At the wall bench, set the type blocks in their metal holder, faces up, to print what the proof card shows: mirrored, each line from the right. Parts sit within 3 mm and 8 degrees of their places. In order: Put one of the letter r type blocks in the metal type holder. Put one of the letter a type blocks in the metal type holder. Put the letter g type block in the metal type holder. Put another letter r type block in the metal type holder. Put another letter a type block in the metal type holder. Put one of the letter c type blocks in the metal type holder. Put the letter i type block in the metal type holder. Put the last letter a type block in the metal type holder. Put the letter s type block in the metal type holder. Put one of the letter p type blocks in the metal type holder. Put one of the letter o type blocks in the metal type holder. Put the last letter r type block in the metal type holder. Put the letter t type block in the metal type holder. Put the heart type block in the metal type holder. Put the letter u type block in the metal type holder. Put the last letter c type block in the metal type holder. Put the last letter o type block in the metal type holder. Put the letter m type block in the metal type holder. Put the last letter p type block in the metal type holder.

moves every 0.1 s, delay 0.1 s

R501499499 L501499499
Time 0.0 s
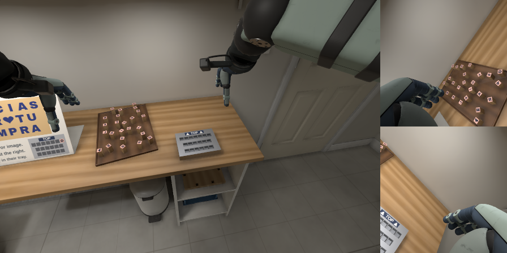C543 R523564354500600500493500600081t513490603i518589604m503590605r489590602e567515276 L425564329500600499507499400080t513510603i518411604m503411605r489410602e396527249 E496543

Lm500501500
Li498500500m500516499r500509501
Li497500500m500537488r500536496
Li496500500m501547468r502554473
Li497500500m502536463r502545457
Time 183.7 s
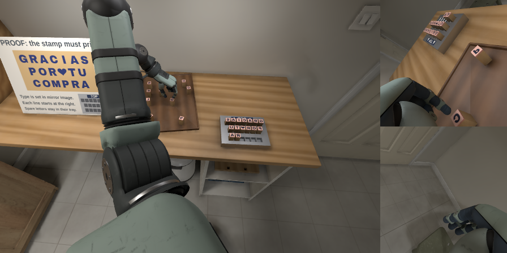C554 R619594207500600500598500521081t513490603i518589604m503590605r489590602e578539141 L477629382500600500401500512013t513479605i513443605m505464562r492466555e460536342 E558554

L503511499
L500512499
L499509499
L499505499
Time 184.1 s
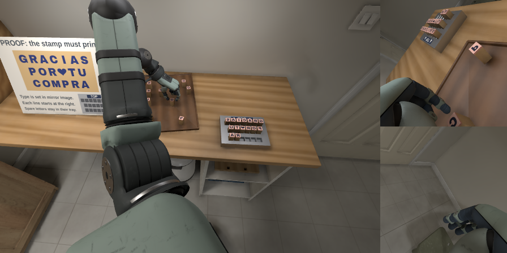C554 R619594207500600500598500521081t513490603i518589604m503590605r489590602e578539141 L479633382500600500401500513014t512480605i513441605m505464562r492466555e460538343 E558554

hold
hold
hold
Lt500495500i499503500
Lt500494500i499504500
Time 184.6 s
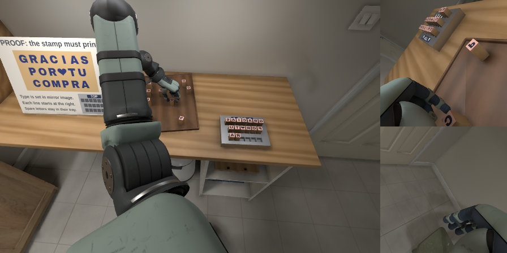C554 R619594207500600500598500521081t513490603i518589604m503590605r489590602e578539141 L479635382500600500401500513014t512480605i513441605m505464562r492466555e460539344 E558554

Lt500494500i500504500
Lt500495500i500505500
Lt500495500i501505500
Li500503500
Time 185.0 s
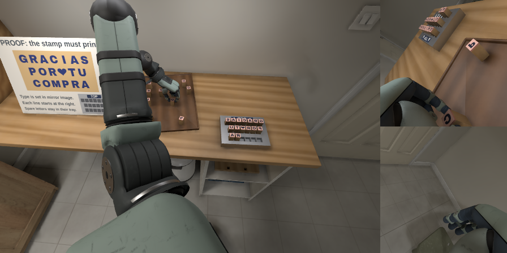C554 R619594207500600500598500521081t513490603i518589604m503590605r489590602e578539141 L479635382500600500401500513006t513474605i513445605m505464562r492466555e461539344 E558554

Lt501494498i501505498m500500499
Lt501489496i501510497m500500498r500500498
Lt501486494i502514495m500500497
Lr500500497
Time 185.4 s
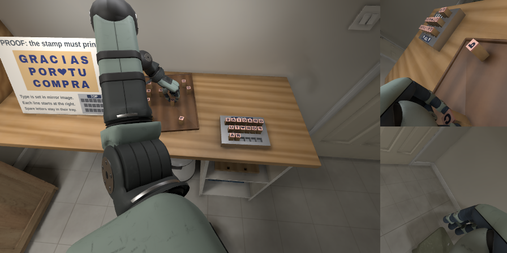C554 R619594207500600500598500521081t513490603i518589604m503590605r489590602e578539141 L479635382500600500401500513004t513472605i513447605m505464562r492466555e460539344 E558554

L499495499t501486495i502514495m500500497
L499486499r500500498
L500476498m500500497r500500498
L500467498
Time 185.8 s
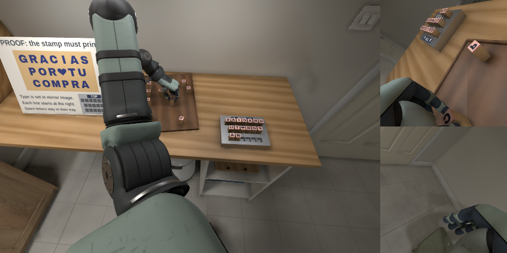C554 R619594207500600500598500521081t513490603i518589604m503590605r489590602e578539141 L479633382500600500401500513003t513471604i513447605m505464558r492466552e461538343 E558554

L505466498500498500500m500500497r500500498e511480490
L515472497500493500500
L529483495500487500500m500500498r500500498
L544492493500481500500
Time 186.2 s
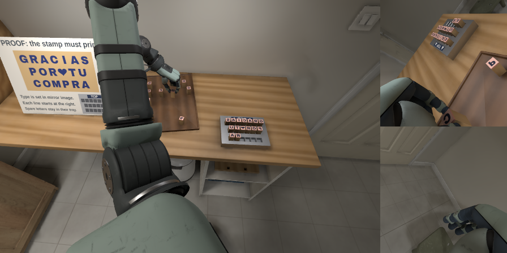C554 R619594207500600500598500521081t513490603i518589604m503590605r489590602e578539141 L483620381500600500400500506003t513472604i513447605m505464555r492466550e467528337 E558554

L555497489500475500500m500499498r500499498
L562498484500471500500
L565499479500470500500
L565499475501470500500
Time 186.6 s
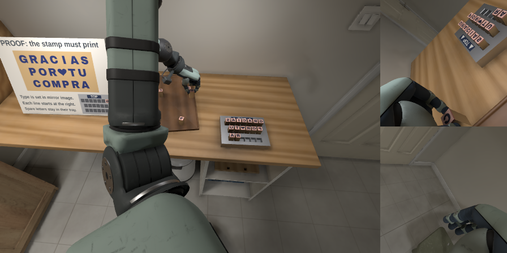C554 R619594207500600500598500521081t513490603i518589604m503590605r489590602e578539141 L507618377499600499405499469004t513472604i513447605m505463553r492465548e485518328 E558554

L562499472501469499500r499499499
L560499468500469499500
L558499464500469499500
L555500460500469500500e557503430
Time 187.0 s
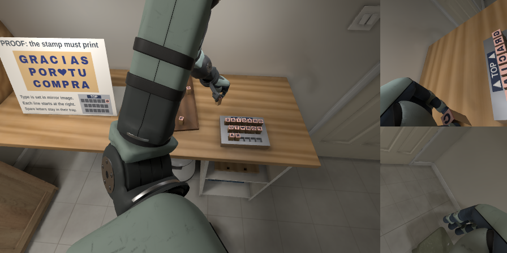C554 R619594207500600500598500521081t513490603i518589604m503590605r489590602e578539141 L533619365499600499427499431004t513472604i513447605m505463553r491464547e510513308 E558554

L551500456500468500500e540505435
L546499454500467499500e523504448
L540498456500469499500e513504466
L533499459500472499500e510506482
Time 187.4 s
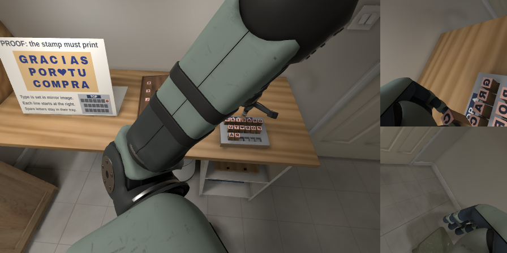C554 R618594207500600500598500521081t513490603i518589604m503590605r489590602e577539141 L554618348499600500465499406004t512472604i513447605m505463553r491464547e521515287 E558554

L525503467500477499500e510508494
L516509476500484500500e512511502
L509510486500490500500e510510505
L503505494
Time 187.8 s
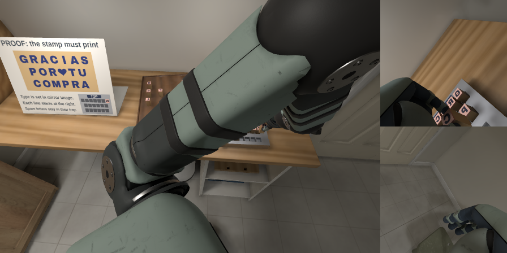C554 R618594207500600500598500521081t513490603i518589604m503590605r489590602e577539141 L563620336499600500492500400004t512472604i513447605m505463553r491464547e524517285 E558554

hold
hold
hold
hold
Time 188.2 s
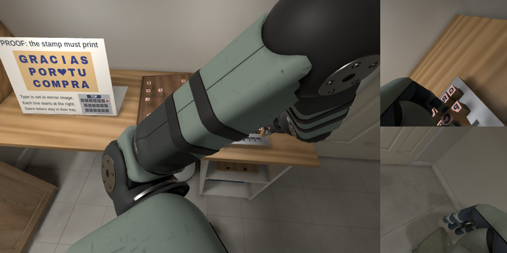C554 R618594207500600500598500521081t513490603i518589604m503590605r489590602e577539141 L564621334500600500496500400004t512472604i513447605m505463553r491464547e525518286 E558554

hold
L498500502
L498500502
hold
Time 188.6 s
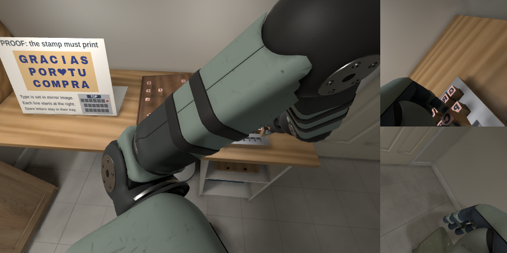C554 R618594207500600500598500521081t513490603i518589604m503590605r489590602e577539141 L564621334499600500495500400004t512472604i513447605m505463553r491464547e525518286 E558554

hold
hold
Le499500513
Le496500526
Le495502532
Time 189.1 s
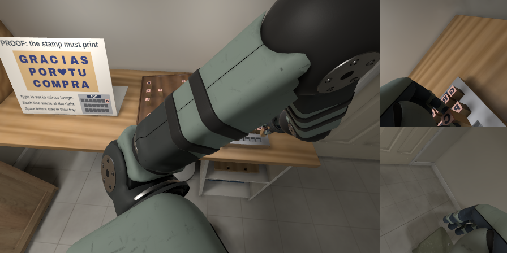C554 R618594207500600500598500521081t513490603i518589604m503590605r489590602e577539141 L564621334499600500495500400004t512472604i513447605m505463553r491464547e525518288 E558554

Le495505532
Le495507531
L498503499503499500500e502509518
L498507498507499500500
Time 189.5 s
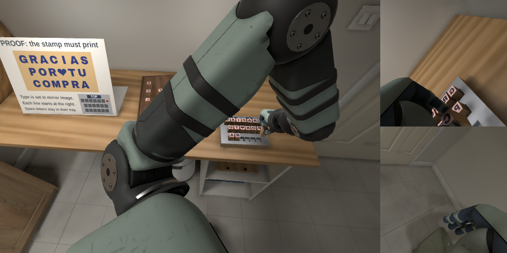C554 R618594207500600500598500521081t513490603i518589604m503590605r489590602e577539141 L564621334499600500495500400004t512472604i513447605m505463553r491464547e522520301 E558554

L498513497506499500500
L498517498
L498517501501500499500
L498514501
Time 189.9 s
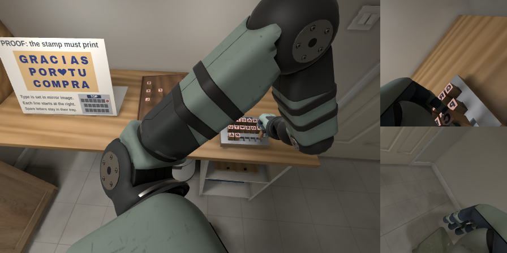C554 R618594207500600500598500521081t513490603i518589604m503590605r489590602e577539141 L564626334499600506497506400004t512472604i513447605m505463553r491464547e527524301 E558554

L498510500t502487496i502514495
L499508500
L499507500
L499505500
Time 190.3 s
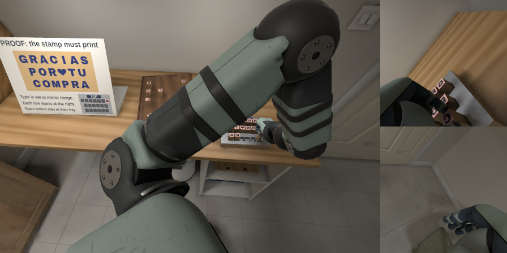C554 R618594207500600500598500521081t513490603i518589604m503590605r489590602e577539141 L564632334500600507496507400004t513472604i513448605m505463553r491464547e530528301 E558554

L499503501
hold
hold
Lt502487496i502512496
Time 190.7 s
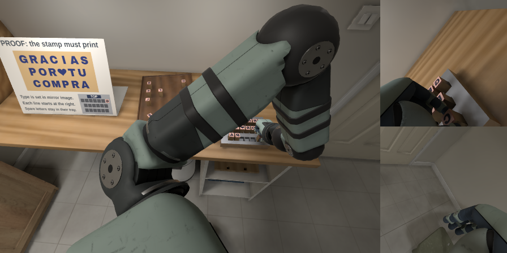C554 R618594207500600500598500521081t513490603i518589604m503590605r489590602e577539141 L564633334500600507496507400004t513472604i513448605m505463553r491464547e531529301 E558554

Lt501494499i501506499
Lt500501500i500499500
hold
Lt500501500
Li500499500
Lt500502500i500498500
Li500498500
hold
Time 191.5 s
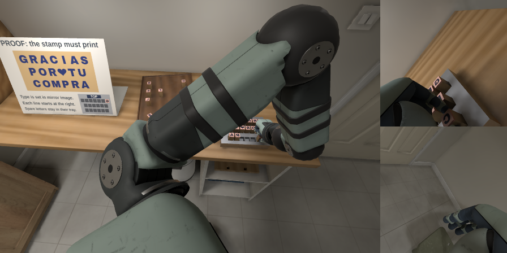C554 R618594207500600500598500521081t513490603i518589604m503590605r489590602e577539141 L564633334500600507496507400008t513475605i513445605m505463553r491464547e531529301 E558554

Lt500503500m500501503r500501503
Lm500500505r501502505
Lm500500505r501502505
L499498501m500500504r500501505
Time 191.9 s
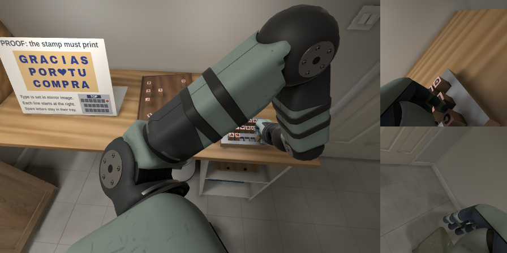C554 R618594207500600500598500521081t513490603i518589604m503590605r489590602e577539141 L564633334500600507496507400011t512478605i513444605m505463556r491466550e531529301 E558554

L499494502m500500502r500500504
L498488501m500500502
L498482500m500500502r500500502
L498476500
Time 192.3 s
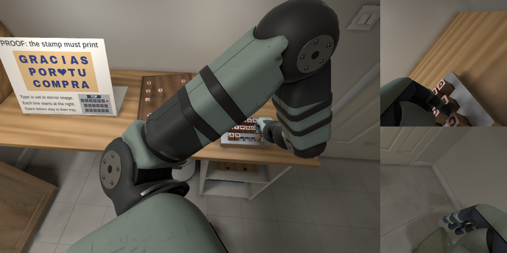C554 R618594207500600500598500521081t513490603i518589604m503590605r489590602e577539141 L564629334500600507496507400012t512478605i513444605m506463560r492466555e528526301 E558554

L494478505500497500500m500500502
L489483511500492500500
L481491520499485500500m500500502
L474496529499480500500
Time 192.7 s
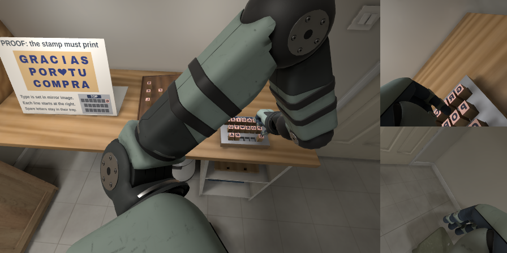C554 R618594207500600500598500521081t513490603i518589604m503590605r489590602e577539141 L560621339499600507508507401012t512478605i513444605m506463562r491467555e524521303 E558554

L468500535499475500500
L463500539499472500500
L461499540499470499500
L461500541499470499500
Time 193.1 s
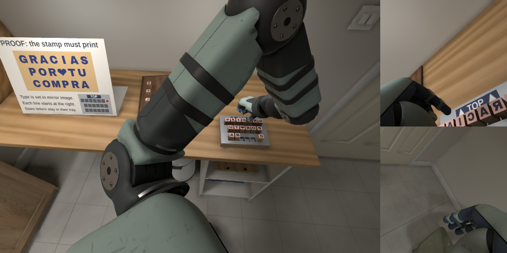C554 R618594207500600500598500521081t513490603i518589604m503590605r489590602e577539141 L547621352498600504540505409012t512478605i513444605m506464563r491467555e521522309 E558554

L461500541499470499500
L462501541499470499500
L461501541499470499500
L461501540499470499500
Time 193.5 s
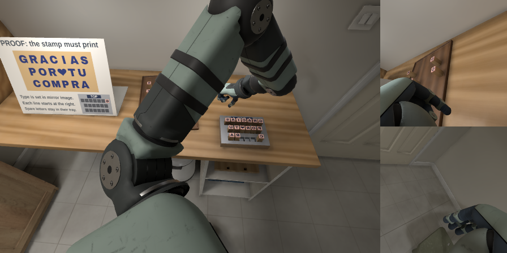C554 R618594207500600500598500521081t513490603i518589604m503590605r489590602e577539141 L530622370498600501579503439012t512478605i513444605m506464563r491467555e515528323 E558554

L461502540500470499500
L461502540500470499500
L461503540500470499500
L462504540500470499500
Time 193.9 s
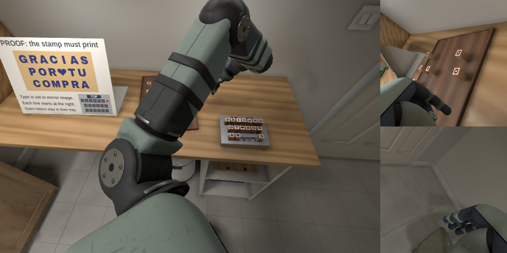C554 R618594207500600500598500521081t513490603i518589604m503590605r489590602e577539141 L516623385499600500596501473012t512478605i513444605m506464563r491467555e513535330 E558554

L464507537500472499500
L468508533500476499500
L476509525500482499500
L484511516500488499500
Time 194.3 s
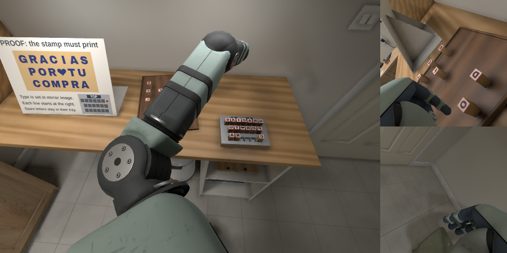C554 R618594206500600500598500521081t513490603i518589604m503590605r489590602e577539140 L500626401500600499599500514012t512478605i513444605m506464563r491467555e514558340 E558554

L491508508501493500500
L496503502501497500500
hold
hold
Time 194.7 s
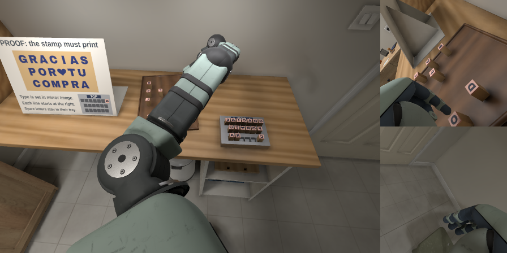C554 R618594207500600500598500521081t513490603i518589604m503590605r489590602e577539140 L498629403500600500598500520012t512478605i513444605m506464563r491467555e513564342 E558554

hold
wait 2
L499499497
hold
hold
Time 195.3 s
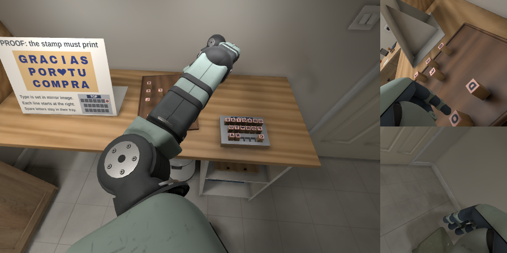C554 R618594207500600500598500521081t513490603i518589604m503590605r489590602e577539140 L498629403500600500598500520012t512478605i513444605m506464563r491467555e513563342 E558554

hold
L494502497t500502500i500498500
L490504495
L492508495
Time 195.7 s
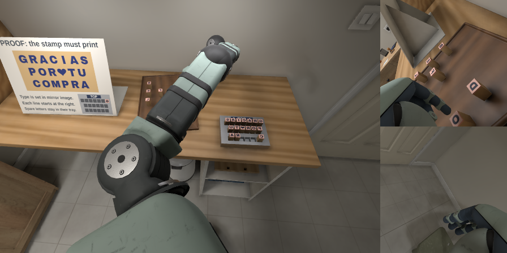C554 R618594207500600500598500521081t513490603i518589604m503590605r489590602e577539140 L497629402500600500598500520013t512479605i513443605m506464563r491467555e513563342 E558554

L496511497
L499512499
L499510499
hold
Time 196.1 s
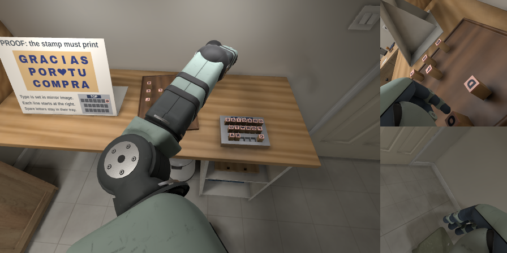C554 R618594207500600500598500521081t513490603i518589604m503590605r489590602e577539140 L496634401500600500598500520015t512480605i513442605m506463563r491467555e511563343 E558554

L499501499
hold
hold
Lt501497500i500501500
Lt501494500i500504500
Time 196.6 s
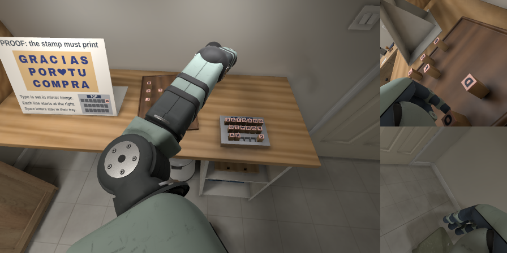C554 R618594207500600500598500521081t513490603i518589604m503590605r489590602e577539140 L496635402500600500598500520014t512479605i513442605m506463563r491467555e511564343 E558554

Lt500494500
Lt500495500i500504500
Lt500495500i500504500
Lt500495500i500504500
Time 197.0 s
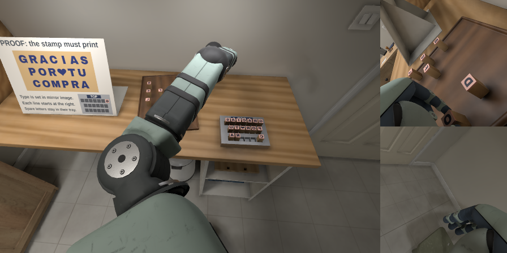C554 R618594207500600500598500521081t513490603i518589604m503590605r489590602e577539140 L496635402500600500598500520006t513474605i513446605m506463563r491467555e511564343 E558554

Lt500498499i500502499
Lt500493497i501507497m500500498r500500499
Lt501488495i502512495m500500497r500500497
Lt501486495i502513496
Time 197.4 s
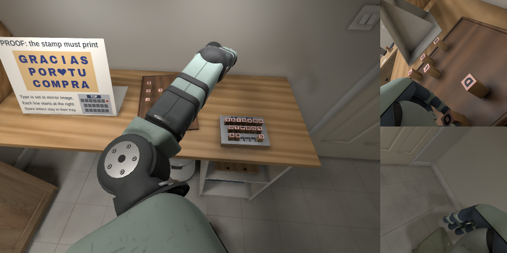C554 R618594207500600500598500521081t513490603i518589604m503590605r489590602e577539140 L496635402500600500598500520005t513473604i513447605m506463562r491466555e511564343 E558554

L499498498m500500497
L499491498m500500497r500500498
L499481499r500500498
L499471499m500500497r500500498
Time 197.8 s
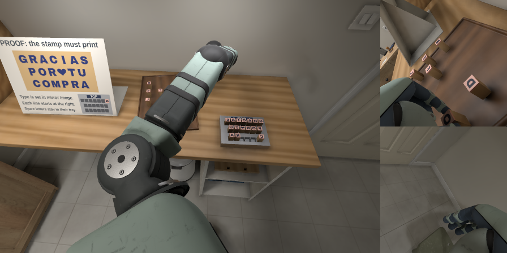C554 R618594207500600500598500521081t513490603i518589604m503590605r489590602e577539140 L496632401500600500598500520004t513472604i513447605m506463558r492466552e511563343 E558554

L500466497500501500500
L504469493500504500500m500500497r500500498
L510477486500509500500
L518488478500516501500
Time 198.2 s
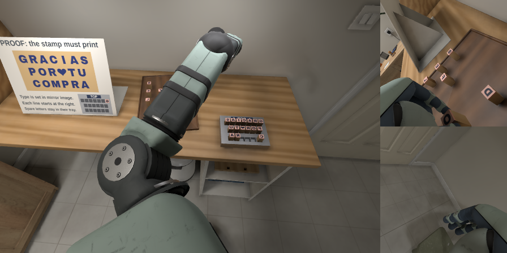C554 R618594207500600500598500521081t513490603i518589604m503590605r489590602e577539140 L498619399500600500599500514004t513472604i513447605m506463555r492466549e512551339 E558554

L525495470500522501500m500499498r500499498e494456483
L531498464500526500500e493457481
L534499461500529500500e494463479
L535499460500530500500
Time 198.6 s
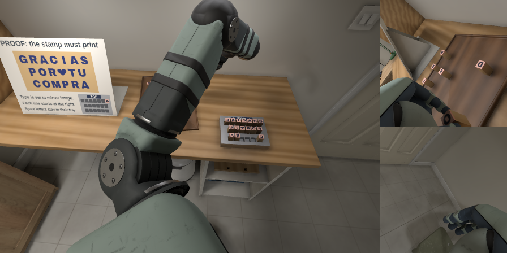C554 R618594207500600500598500521081t513490603i518589604m503590605r489590602e577539141 L511618386500600500597500478004t513472604i513447605m506462553r492465548e509533332 E558554

L535500460500530500500r500499499
L536500460500530500500
L535500460500530500500
L534499460500530500500
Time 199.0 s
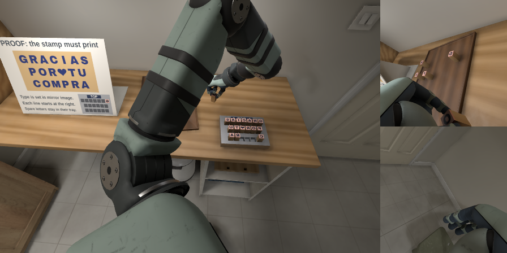C554 R618594207500600500598500521081t513490603i518589604m503590605r489590602e577539141 L524618371500600500582501442004t513472604i513447605m506462553r491465547e510526325 E558554

L534500460499530500500
L534500460499530500500
L535500460500531499500
L535500460500530499500
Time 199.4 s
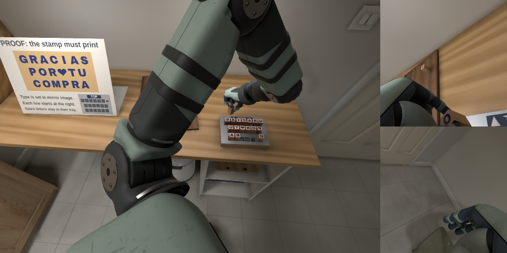C554 R618594207500600500598500521081t513490603i518589604m503590605r489590602e577539141 L541618353500600500544500410004t513472604i513447605m506462553r491465547e514519313 E558554

L534499461500529500500
L530500465500527500500
L526501470499524500500
L519505479499517500500
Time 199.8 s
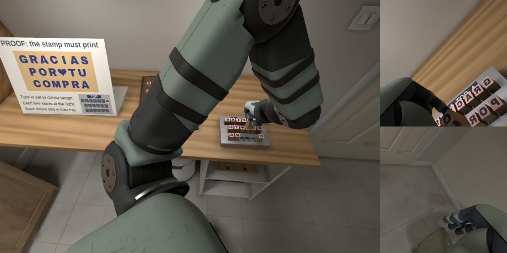C554 R618594207500600500598500521081t513490603i518589604m503590605r489590602e577539141 L555619338500600500506500400004t513472604i513447605m506462553r491465547e517517305 E558554

L512509486500511499500
L505508493500506499500
hold
hold
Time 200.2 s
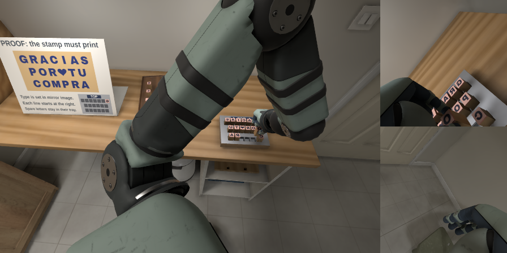C554 R618594207500600500598500521081t513490603i518589604m503590605r489590602e577539141 L559621334500600500495500400004t513472604i513447605m506462553r491465547e519518304 E558554

hold
hold
L499500501
L499500502
hold
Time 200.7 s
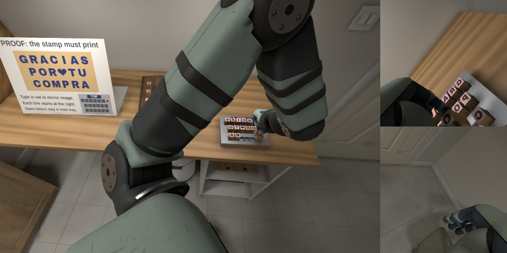C554 R618594207500600500598500521081t513490603i518589604m503590605r489590602e577539141 L559621334500600500495500400004t513472604i513447605m506462553r491465547e519518304 E558554

hold
hold
L498504500501499500500
L498509499502499500500
